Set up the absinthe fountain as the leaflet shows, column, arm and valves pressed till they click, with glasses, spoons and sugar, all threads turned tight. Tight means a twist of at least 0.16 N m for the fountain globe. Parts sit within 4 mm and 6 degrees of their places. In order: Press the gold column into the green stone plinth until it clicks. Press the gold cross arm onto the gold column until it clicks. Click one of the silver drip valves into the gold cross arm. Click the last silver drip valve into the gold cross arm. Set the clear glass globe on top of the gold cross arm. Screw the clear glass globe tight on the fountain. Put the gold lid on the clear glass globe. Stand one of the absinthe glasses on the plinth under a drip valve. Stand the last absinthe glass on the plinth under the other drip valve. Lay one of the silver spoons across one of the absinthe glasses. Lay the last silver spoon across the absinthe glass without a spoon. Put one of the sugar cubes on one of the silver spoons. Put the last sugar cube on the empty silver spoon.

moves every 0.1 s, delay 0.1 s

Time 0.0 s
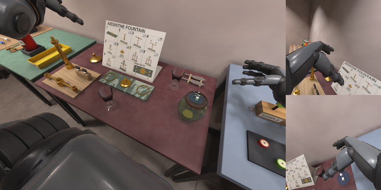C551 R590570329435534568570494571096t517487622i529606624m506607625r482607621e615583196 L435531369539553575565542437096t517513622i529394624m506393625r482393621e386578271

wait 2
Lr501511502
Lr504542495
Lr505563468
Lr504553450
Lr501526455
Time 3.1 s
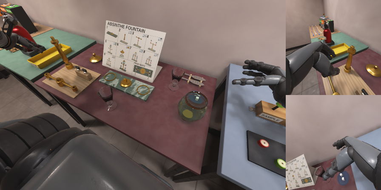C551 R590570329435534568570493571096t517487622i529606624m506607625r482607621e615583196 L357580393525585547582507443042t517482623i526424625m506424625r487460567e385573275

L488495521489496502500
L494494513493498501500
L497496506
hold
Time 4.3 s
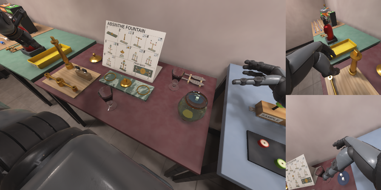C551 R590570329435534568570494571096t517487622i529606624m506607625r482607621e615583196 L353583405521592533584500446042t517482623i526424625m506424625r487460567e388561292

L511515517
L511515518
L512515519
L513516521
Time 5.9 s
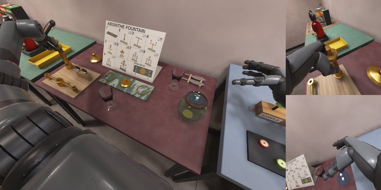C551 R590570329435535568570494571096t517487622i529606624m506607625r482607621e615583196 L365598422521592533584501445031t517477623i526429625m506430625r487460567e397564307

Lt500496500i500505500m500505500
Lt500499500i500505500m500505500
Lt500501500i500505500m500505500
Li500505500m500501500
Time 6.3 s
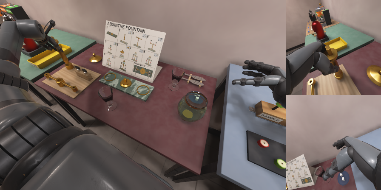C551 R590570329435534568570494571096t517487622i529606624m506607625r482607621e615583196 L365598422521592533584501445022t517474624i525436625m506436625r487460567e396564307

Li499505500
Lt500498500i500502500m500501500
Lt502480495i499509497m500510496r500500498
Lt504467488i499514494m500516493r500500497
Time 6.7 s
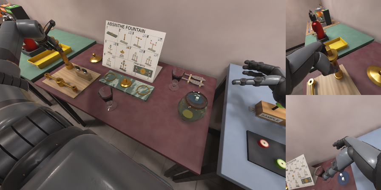C551 R590570329435534568570494571096t517487622i529606624m506607625r482607621e615583196 L365598423521592533584501445021t517476624i525439625m506437625r487460567e397564307

Lt504466487i499516493m500516492
Lt505463484i499518492m500517491r500500497
Lm500518491r500500497
hold
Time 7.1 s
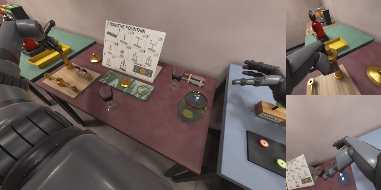C551 R590570329435534568570494571096t517487622i529606624m506607625r482607621e615583196 L365598422521592533584501445016t517472623i525441624m506439624r487460564e396564307

Lr500500497
L500499500
L500492500
L500484499t504465484r500499497
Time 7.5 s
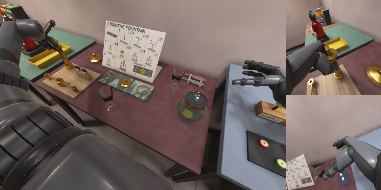C551 R590570329435535568570494571096t517487622i529606624m506607625r482607621e615583196 L365598422521592533584501445016t517472623i525440624m506439624r487460560e397564307

L501479499501500500500t505462483i498519492m500519490
L504478498t506458479i498521490m500522488
L515480497t507454475i498524488m500524486r500499499e497498497
L527483495t508453472i498525487m500525485e494499491
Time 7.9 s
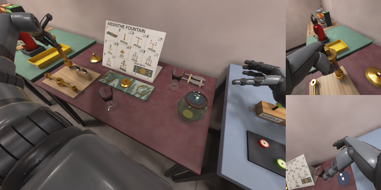C551 R590570329435535568570494571096t517487622i529606624m506607625r482607621e615583196 L366590422521592534584501446016t516471623i525441624m506438625r487459557e396561306

L539485491t508453473r500499499e492499488
L549483488t509453473
L553485485
L553488484500501499500
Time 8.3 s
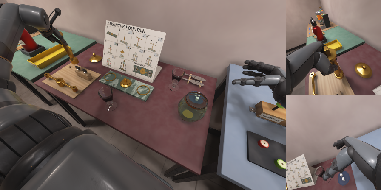C551 R590570329435535568570494571096t517487622i529606624m506607625r482607621e615583196 L384584418520592534584502446015t515471623i525441624m506438625r486457556e393561301

L553490483
L552491481e497502494
L551492478
L551493477499501500500
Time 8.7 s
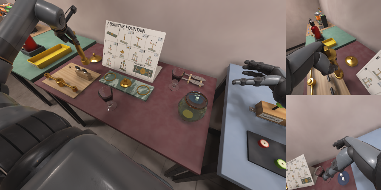C551 R590570329435535568570494571096t517487622i529606624m506607625r482607621e615583196 L406580411521592534584501445015t515471623i525441624m506438625r486457556e391560298

L551493476
L550494475
L550494475
L550495475
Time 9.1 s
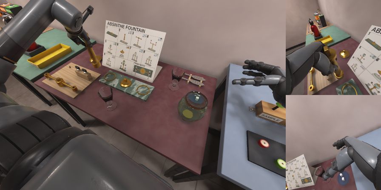C551 R590570329435535568570494571096t517487622i529606624m506607625r482607621e615583196 L427578400521592534583502445015t515471623i525441624m506438625r486457556e390558298

L550496475
L550498476e508485514
L550501477e511480517
L548504478e513469516
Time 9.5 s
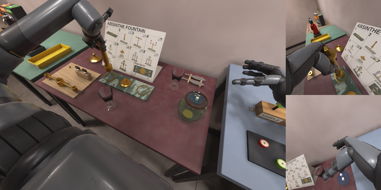C551 R590570329435535568570494571096t517487622i529606624m506607625r482607621e615583196 L449578390521592534583501445015t515471623i525441624m506438625r486457556e393552302

L535504484e511470511
L523504489
L517504492499501499500t511453473m500526485
L515504493
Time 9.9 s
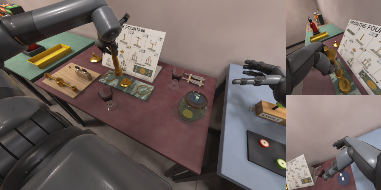C551 R590570329435535568570494571096t517487622i529606624m506607625r482607621e615583196 L463580384521592533583501444015t515471623i525441624m506438625r486457556e398540308

L515503493
L516503493500500500500e506508512
L517505493e505527517
L513505495
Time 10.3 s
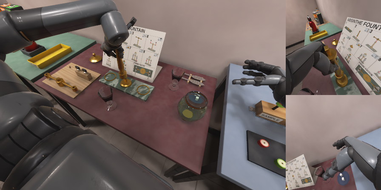C551 R590570329435534568570494571096t517487622i529606624m506607625r482607621e615583196 L470582381521592533583501444015t517471623i525441624m506438625r486457556e401535311

L507502497
hold
hold
hold
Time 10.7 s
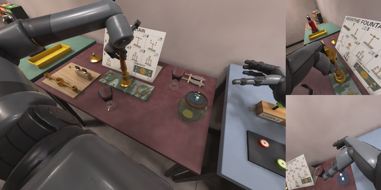C551 R590570329435535568570494571096t517487622i529606624m506607625r482607621e615583196 L473584380521592533583501444015t517471623i525441624m506438625r486457556e402541314

hold
L499497500499500501500
L499494499499501503500
hold
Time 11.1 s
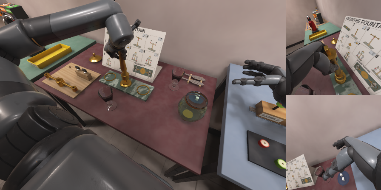C551 R590570329435535568570494571096t517487622i529606624m506607625r482607621e615583196 L473583380521593532583501444015t517471623i525441624m506438625r486457556e403541314

hold
hold
L500501500499499500500
L500503500
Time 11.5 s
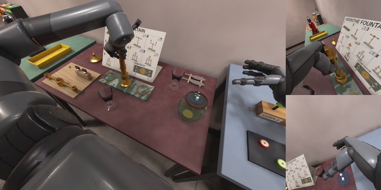C551 R590570329435535568570494571096t517487622i529606624m506607625r482607621e615583196 L473583379519593531582502443015t517471623i525441624m506438625r486457556e403541314

L500504500
L500505499
L500507498
L500509499
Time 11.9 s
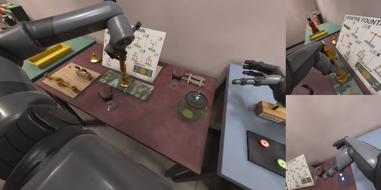C551 R590570329435535568570494571096t517487622i529606624m506607625r482607621e615583196 L473585380519593531583502444015t517471623i525441624m506438625r486457556e403543315

L500508499
L500505500
hold
L500500499
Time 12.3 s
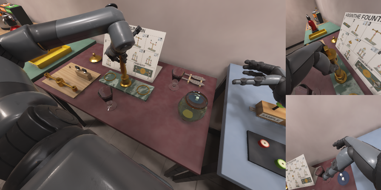C551 R590570329435535568570494571096t517487622i529606624m506607625r482607621e615583196 L473589380519593531583502444015t517471623i525441624m506438625r486457556e403544315

hold
hold
L500501500
L501505500
L501508500
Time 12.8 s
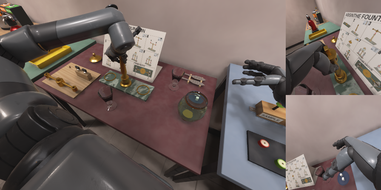C551 R590570329435535568570494571096t517487622i529606624m506607625r482607621e615583196 L473589380519593531583502444015t517471623i525441624m506438625r486457556e403544315

L501508500
L501510500
L501513500t508453473
L500516501
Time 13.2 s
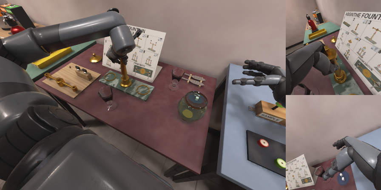C551 R590569329435534568570493571096t517487622i529606624m506607625r482607621e615583197 L473591381519593532583503444015t517471623i525441624m506438624r486457556e403546317

L500517501
L500517501
hold
hold
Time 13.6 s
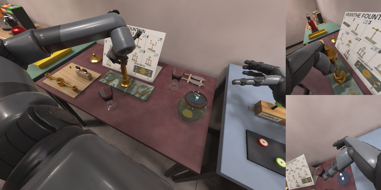C551 R590569330435534568570493571096t517487622i529606624m506607625r482607621e615583197 L473592381519593533583503444015t517471623i525441624m506438624r486457556e403546317

L500511501
L500506501
L500501501
L500496500
L500495500
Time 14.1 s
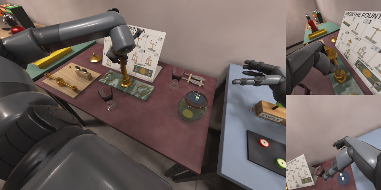C551 R590569329435534568570494571096t517487622i529606624m506607625r482607621e615583196 L473591380519593531583502444015t517471623i525440624m506438624r486457556e403545316

L500495500500500500500
hold
hold
L500497500t503473490i499513495m500513494
Lt501500500i500501500m500501500
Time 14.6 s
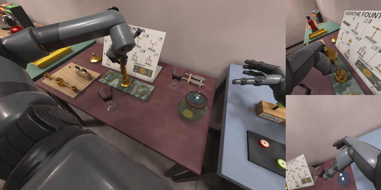C551 R590569329435535568570494571096t517487622i529606624m506607625r482607621e615583196 L473591380519594530583502444015t517471623i525441624m506438624r486457556e403545316

Lt500501500i500499500m500499500
Lt500501500i500499500m500498500
Lt500501499i500498499m500498499
Lt500502500i500497500m500498500
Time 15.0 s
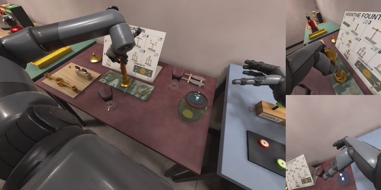C551 R590570329435535568570494571096t517487622i529606624m506607625r482607621e615583196 L473590380519593531583502444020t517474623i525439625m506436625r486457556e403545316

Lt500507500i501490500m500492500r500501504
Lt500505500m500493500r500501505
L500500500t500503500m500495500r500500506
Lr500501506
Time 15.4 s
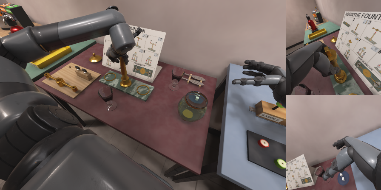C551 R590570329435534568570494571096t517487622i529606624m506607625r482607621e615583196 L473590380519593531583502444033t517479623i526430624m506429625r487458560e403545316

L499498498t500499500r500501505
L496495493r500501504
L492490487
L489486483500499500500
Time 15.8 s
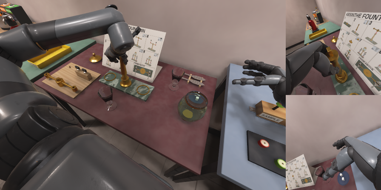C551 R590570329435535568570494571096t517487622i529606624m506607625r482607621e615583196 L472589378519593531583502444034t517478623i526429624m506428625r487459566e403543315

L491486480
L496488479e509441474
L500489481e509459479
L503490485e505480488
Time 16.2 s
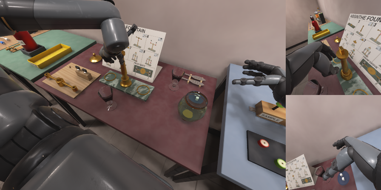C551 R590570329435534568570494571096t517487622i529606624m506607625r482607621e615583196 L469583370518593531583502444033t517478623i526428624m506428625r487459567e403521305

L504494490499501500500e502492495
L503497496e501498499
hold
hold
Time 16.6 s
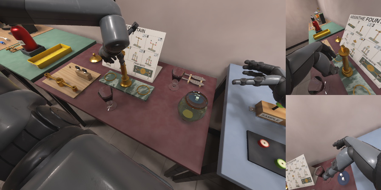C551 R590570329435534568570494571096t517487622i529606624m506607625r482607621e615583196 L470581366519593531583502444033t517478623i526428624m506428625r487459567e405515301

hold
L492503503500502500500t500505500i501495500m500495500
L483507506500505501500t500511500i501489500m500489500
L471511511501509501500
L460514515502512501500e502478463
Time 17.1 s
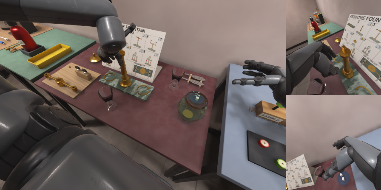C551 R590570329435535568570494571096t517487622i529606624m506607625r482607621e615583196 L467582368519594530581502441042t517482623i526424624m506424625r487459567e405510296

L452516518502513502500e497487466
L450517518503514502500e494496473
L450517518505515502500e496497479
L450517516506515503500e499496487
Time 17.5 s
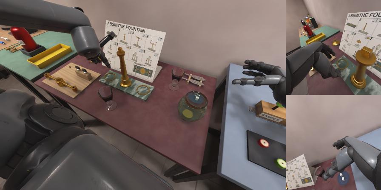C551 R590570329435534568570494571096t517487622i529606624m506607625r482607621e615583196 L449589375522593529568506427055t517489623i527418624m506417625r487459567e405504283

L449516515506515504500e501497494
L448515515507515504500
L447515514507515504500
L448514512507515504500
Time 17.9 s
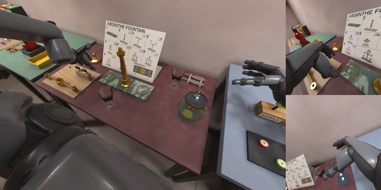C551 R590570329435534568570494571096t517487622i529606624m506607625r482607621e615583196 L427596382525591532549516414055t517489623i527418624m506417625r487459567e404503279

L449512511508516505500
L450511509508516505500
L450511507507516506500e485524505
L450510505507516507500e491519512
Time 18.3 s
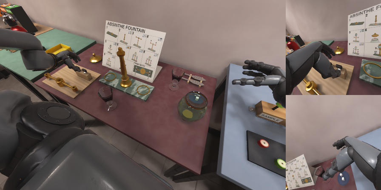C551 R590570329435534568570494571096t517487622i529606624m506607625r482607621e615583196 L405601387527589535526529408055t517489623i527418624m506417625r487459567e398511280

L451507504507516507500e493518516
L453506503505516507500e495519519
L455506501503516507500
L457506499502516508500
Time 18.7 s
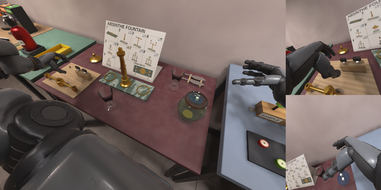C551 R590570329435534568570494571096t517487622i529606624m506607625r482607621e615583196 L383605389527589537499538408055t517489623i527418624m506417625r487459567e395520287

L460506498500516508500
L464506497497515508500
L472507497493514508500
L480509497490513507500
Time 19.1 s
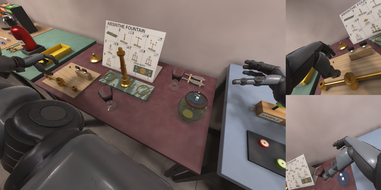C551 R590570329435535568570494571096t517487622i529606624m506607625r482607621e615583196 L366608388525592530473536411055t517489623i527418624m506417625r487459567e396529300

L488510498487511506500
L496511499485509506500
L502509498485506505500
L506504497485503503500
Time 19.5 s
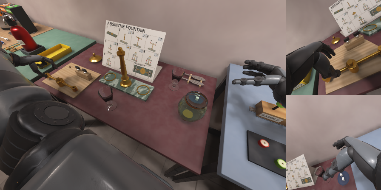C551 R590570329435535568570494571096t517487622i529606624m506607625r482607621e615583196 L361613386519598508455517412055t517489623i527418624m506417625r487459567e401541312

L505495495489501502500
L502491494494500501500
L500493495
hold
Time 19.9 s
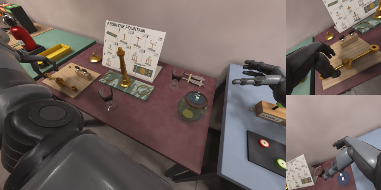C551 R590570329435535568570494571096t517487622i529606624m506607625r482607621e615583196 L362612384516598492452501412055t517489623i527418624m506417625r487459567e402541314

L500500500
hold
hold
hold
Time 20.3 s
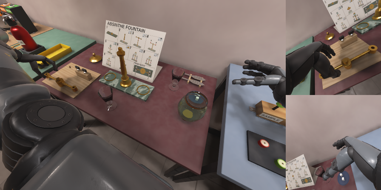C551 R590570329435535568570494571096t517487622i529606624m506607625r482607621e615583196 L362612383516598492452500412055t517489623i527418624m506417625r487459567e402540314

L502503499
L506509498500500501500
L510515496
L514520494
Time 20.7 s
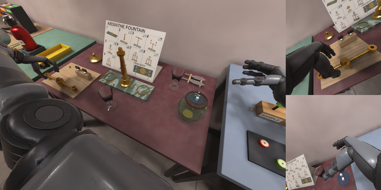C551 R590570329435535568570494571096t517487622i529606624m506607625r482607621e615583196 L364614383516598492452500412055t517489623i527418624m506417625r487459567e402538313

L515522493
L515522493
L512517494
L508511496
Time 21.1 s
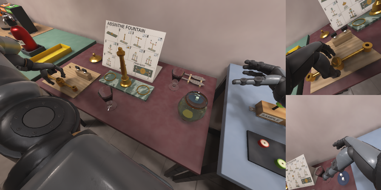C551 R590570329435535568570494571096t517487622i529606624m506607625r482607621e615583196 L370623380515598492452500412055t517489623i527418624m506417625r487459567e401535310

L504505498
L501502500
hold
L500500500t500496501i500503501m500503500
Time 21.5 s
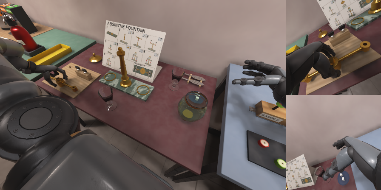C551 R590570329435534568570494571096t517487622i529606624m506607625r482607621e615583196 L371626379515598492452500412055t517489623i527418624m506417625r487459567e401534310

Lt500493501i500505501m500505500
Li500505500m500505500
Li500505500m500505500
Lt500496500i499506500m500505500
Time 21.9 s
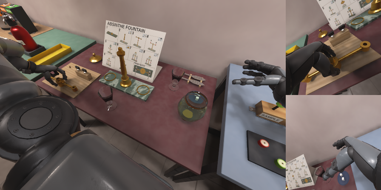C551 R590570329435534568570494571096t517487622i529606624m506607625r482607621e615583196 L371625379515598492452500412044t517483624i526422625m506422625r487459567e401534310

Lt500496500i499506500m500505500
Lt500496500i499506500m500505500
Lt500500499i499507500m500505500
Lt501490498i500506499m500505499
